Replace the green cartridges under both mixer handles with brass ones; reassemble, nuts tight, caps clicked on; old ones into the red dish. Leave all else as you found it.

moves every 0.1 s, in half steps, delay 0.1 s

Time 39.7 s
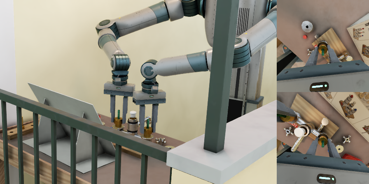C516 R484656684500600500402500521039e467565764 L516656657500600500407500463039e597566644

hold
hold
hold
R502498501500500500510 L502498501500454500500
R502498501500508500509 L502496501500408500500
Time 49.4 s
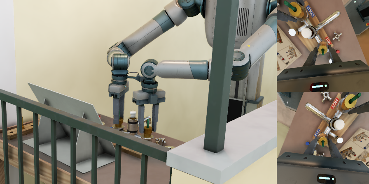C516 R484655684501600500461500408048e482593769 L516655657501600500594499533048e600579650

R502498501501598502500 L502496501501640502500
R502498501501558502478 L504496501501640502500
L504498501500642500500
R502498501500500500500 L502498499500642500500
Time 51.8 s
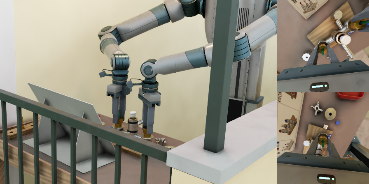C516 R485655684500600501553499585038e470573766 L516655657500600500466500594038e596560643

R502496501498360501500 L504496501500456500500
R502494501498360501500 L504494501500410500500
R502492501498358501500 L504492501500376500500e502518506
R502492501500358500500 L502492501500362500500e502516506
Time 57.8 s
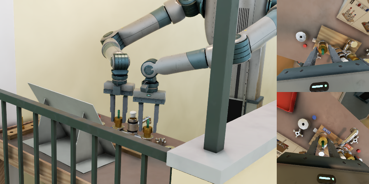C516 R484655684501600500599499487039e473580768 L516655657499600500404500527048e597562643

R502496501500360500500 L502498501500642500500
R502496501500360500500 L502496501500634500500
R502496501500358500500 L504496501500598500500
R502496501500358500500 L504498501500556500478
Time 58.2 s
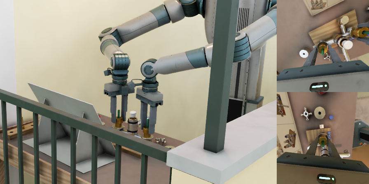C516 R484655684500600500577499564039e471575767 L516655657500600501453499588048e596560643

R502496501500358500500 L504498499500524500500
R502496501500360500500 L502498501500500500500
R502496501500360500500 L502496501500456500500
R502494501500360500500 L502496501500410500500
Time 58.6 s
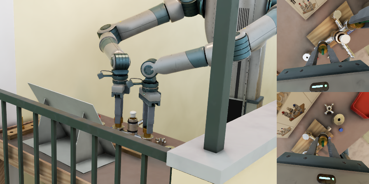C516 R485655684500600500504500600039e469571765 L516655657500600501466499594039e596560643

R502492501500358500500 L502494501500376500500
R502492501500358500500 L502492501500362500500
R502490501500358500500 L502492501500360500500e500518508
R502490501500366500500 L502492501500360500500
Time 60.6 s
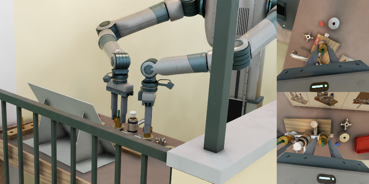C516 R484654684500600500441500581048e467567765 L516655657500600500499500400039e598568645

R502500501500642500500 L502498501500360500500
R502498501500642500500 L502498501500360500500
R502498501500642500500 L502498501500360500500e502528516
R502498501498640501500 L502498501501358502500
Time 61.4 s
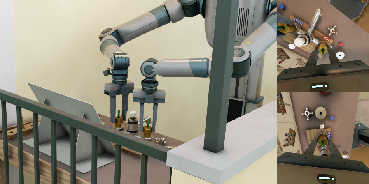C516 R484655684500600500580500560048e471575767 L516655657501600500600499498039e600575648

R502498499501640502500 L502498501500360500500
R502498501500640500500 L502498501500366500500
R502498501500640500500 L502498501500400500500
R502498501500642500500 L502498501500442500510
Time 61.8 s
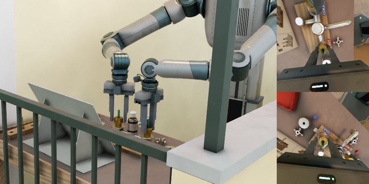C516 R484655684501600500596499470048e473580768 L516655657500600500563499578039e600580650

R502498501501642502500 L502498501500476500509
R502498501501642502500 L504498501500500500500
R504498501501640502500 L504498501500546500500
R504496499500640500500 L504498501498592501500
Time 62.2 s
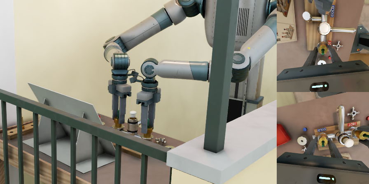C516 R484655684500600500551500414048e477586769 L515655657500600501549499587048e601581651

R502496501500640500500 L504498501500624500500
R502498501500640500500 L502498499500636500500
R501498502501640502500 L504498499500640500500
R502498501500634500500 L502496501501642502500
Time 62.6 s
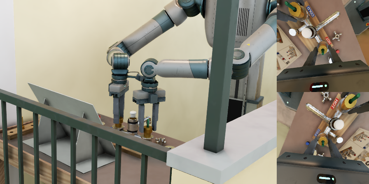C516 R484655684501600500471500404048e481592769 L516655657501600500590499543048e600577649

R502498501500600500500 L504496501501642502500
R504498499500558500478 L502496501500640500500
L502498501500640500500
R502498501501500502500 L502498501500640500500
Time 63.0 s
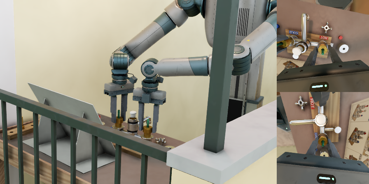C516 R484655684501600500420500440039e486598768 L516655657500600500592500461048e599573646

R502498501501454502500 L502498501500640500500
R502498501501408502500 L504498501500642500500
R502498501501376502500 L504496499500642500500e492486500
R502498501501364502500 L502496501502642499500
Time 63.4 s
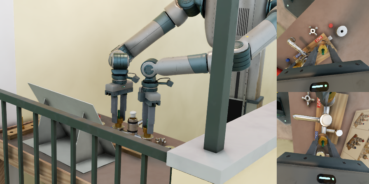C516 R484655684501600500440500420039e484596768 L516655657500600499523499403048e598569645

R502498501501360502500 L502498501502640499500
R504498501501358502500 L502498501500640500500
R504498501501358502500 L502498501500640500500
R504498501500360500500 L502496501500640500500
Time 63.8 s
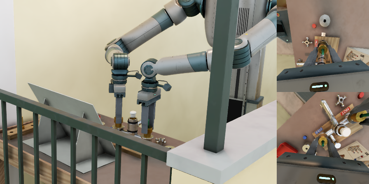C516 R484655684501600500519500402039e479589768 L516655657500600500444500417048e598566644

R502498501500360500500 L504496501500642500500
R502498501500360500500 L504496499500642500500
R502498501498358501500 L504498499500642500500
R502498501498358501500 L502498501500640500500
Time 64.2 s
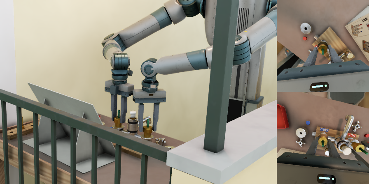C516 R484655684500600500585500447039e475582768 L516655656500600500401500486048e597563644

R502498501500358500500 L502498501500640500500
R502498501500360500500 L502496501500640500500
R502498501500360500500 L504498501500642500500
R502498501500360500500 L502498501500634500500
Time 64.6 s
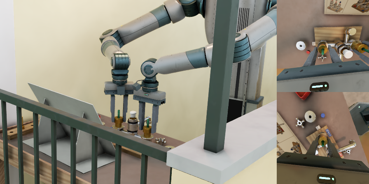C516 R484655684500600500596500528039e472577767 L516655657500600500423500564048e596561643

R502498501500358500500 L502498501500598500500
R502498501500358500500 L502498501500556500478
R502498501500358500500 L504498499500524500500
R502496501500360500500 L502496501500500500500
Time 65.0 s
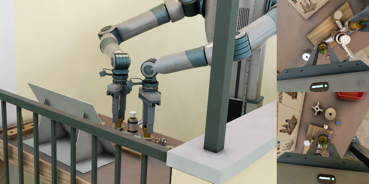C516 R485655684500600500544500590039e469573766 L516655657500600500467500594039e596559643

R502496501500360500500 L502496501500456500500
R502494501500360500500 L502494501500410500500
R502492501500358500500 L502492501500376500500
R502492501500358500500 L502490501500362500500e502516506
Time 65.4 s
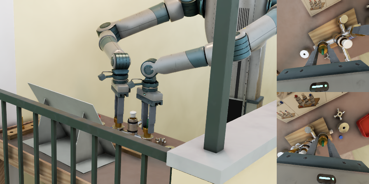C516 R485655684500600500463500593039e468569765 L516655657500600500441500581039e596560643

R502490501500358500500 L502490501500360500500
R502490501500366500500 L502490501500358500500
R502490501500402500500 L502490501500358500500
R502490501500442500500 L502490501500366500500
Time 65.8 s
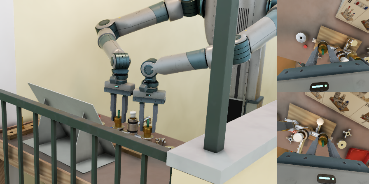C516 R484654684500600500407500537039e466565765 L516655657500600500401500511039e597562643

L502490501500406500500
L502490501500450500500
hold
hold
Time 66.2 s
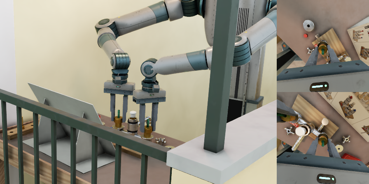C516 R484654684500600500402500521039e466564764 L516655657500600500408500460039e597564643

hold
hold
R502490501500500500510 L502492501500454500500
R502490501500508500509 L502494501500408500500
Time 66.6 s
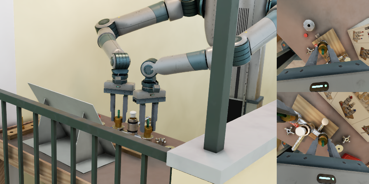C516 R484654684500600500402500521040e466564764 L516655657500600500409500458039e597564643

R505496503500546500500 L502494501500374500500
R504504501502590499500 L502496501500364500500
R502506501502624499500 L504502501500360500500
R502504501500636500500 L504502501500358500500
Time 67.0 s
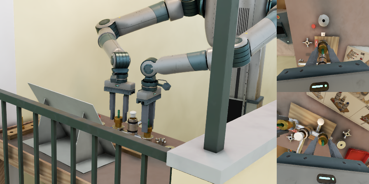C516 R484654684500600500409500542048e466565764 L515654657500600500449500414039e597565644

R502502501500640500500 L502500501501358502500
R504500501500640500500 L502498501498360501500
R502498501500642500500 L504496501498360501500e502526514
R502498501500642500500 L502496501500360500500
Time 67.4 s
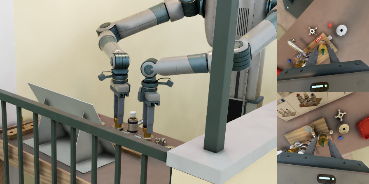C516 R484654684500600500469500595048e468569765 L516655657500600500530500405039e598568645

R502498501500642500500 L504498501500358500500
R502498501500640500500 L502498501500358500500
R502498501501640502500 L502498501500358500500
R502498501501640502500 L502496501498360501500
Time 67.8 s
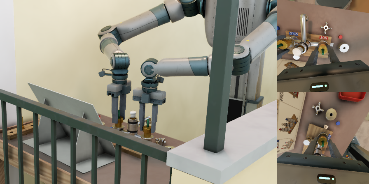C516 R484655684501600500558499581048e470573766 L516655657500600500595500468039e599573647

R504498501500642500500 L504496501500360500500
R504496499498642501500 L504496501500360500500
R502498501500640500500 L504498501500358500500
R502498501501640502500 L502498501500366500500
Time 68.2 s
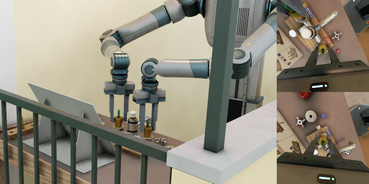C516 R484654684500600500599500511048e472577767 L516654657500600501588500548039e600577649

R502498501500640500500 L502496501500402500500
R502498501501642502500 L502496501500444500510
R502496499500642500500 L504496501500476500509
R502498501500640500500 L502498501500500500500
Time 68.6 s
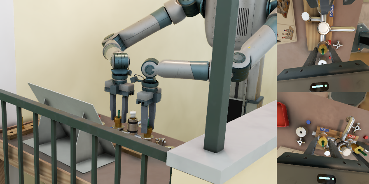C516 R484655684501600500575500434048e475582768 L516654657500600500550500586049e601580651

R502498501500640500500 L504498501500544500500
R504498501501640502500 L502498501500592500500
R502498501501642502500 L502496499498624501500
R504498499501642502500 L504496499500636500500
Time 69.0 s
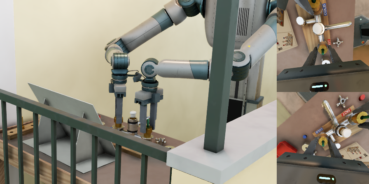C516 R484654684500600500502500400048e478588769 L516654657500600500574500568048e601579650

R502498499500640500500 L504498501500640500500
R502498501500634500500 L504496501500642500500
R502498501500598500500e521526494 L502498501500642500500
R502496501501558502478 L502496501500640500500
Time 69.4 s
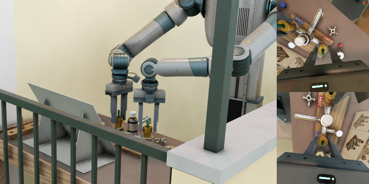C516 R484655684501600500435500424048e484596769 L516654657501600500600499502048e600574648

L502498501500640500500
R502498501500500500500 L502498501501640502500
R502496501500454500500 L504498499500642500500
R502496501500408500500 L504496501502642499500
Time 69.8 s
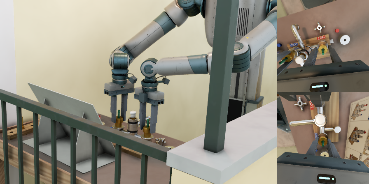C516 R484655684500600500420500441038e485597768 L516654657500600500561500421048e599570646

R502496501500376500500 L502496501500640500500
R502496501501364502500 L502498501500640500500e494490500
R502496501500360500500 L502498501500640500500
R504496501500360500500 L504498499500642500500
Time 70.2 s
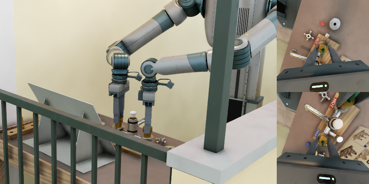C516 R484655684500600500477500403038e480591769 L516654657500600499482499402048e598567644

R502496501500360500500 L502496501502642499500
R502498501500360500500 L502496501502642499500
R502496501500358500500 L502496501500640500500
R502496501500358500500 L502496501500640500500
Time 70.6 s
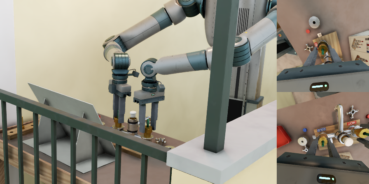C516 R484655684500600500557500418038e476585768 L516654657500600500415500447048e597564644

R502496501500360500500 L504498501500640500500
R502496501500360500500 L504498501500640500500
R502496501500360500500 L504498501500642500500
R502496501500358500500 L502496501500642500500
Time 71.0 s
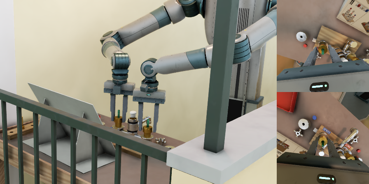C516 R484654684500600500597500476038e472579768 L516654657500600500401500517048e596562643

R502496501500360500500 L502498501500642500500
R502496501500360500500 L502498501500634500500
R502496501502360499500 L504498501500598500500
R502496501502358499500 L504496501500556500478
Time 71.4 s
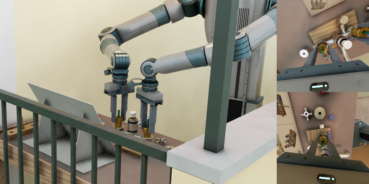C516 R484654684500600500577500564038e470574767 L515654657500600500454500589048e596560643

R502496501500358500500 L504496501500522500500
R502496501500358500500 L504496501500500500500
R502494501500360500500 L502496501500456500500
R502494501501360502500 L502494501500410500500
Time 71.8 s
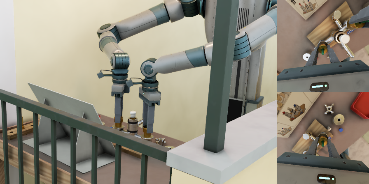C516 R484654684500600500503500600038e468570766 L516654657500600500466500594039e596559643

R502492501501360502500 L502494501500376500500
R502492501500358500500 L502492501500364500500
R504492499500358500500 L502494501500360500500
R504496501500366500500 L502494501500358500500e504518507
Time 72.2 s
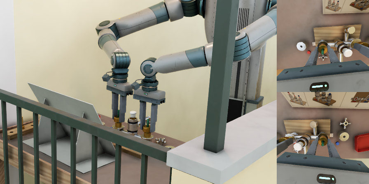C516 R484654684500600500436500577038e467566765 L516654657500600500419500559039e596560643

R504496501500402500500 L504496501500358500500
R502496501500444500500 L504498499498366501500
R502496499500476500500 L504496499498406501500
L504496501499450502500
